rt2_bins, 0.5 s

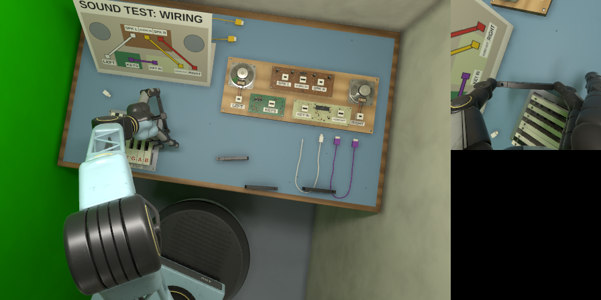R 595 302 93, 45 -15 -88, -78 -55 -30, 115, tips 0 -71 176, 30 116 164, 0 67 178, -30 113 166. Base. Camera 500 14 1205, 6 3 -100, 39 -92 -1

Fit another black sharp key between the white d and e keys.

0 70 192 119 101 163 76 86 128 128 128 128 128 128 128 128 128 128 128 128 128 128 128
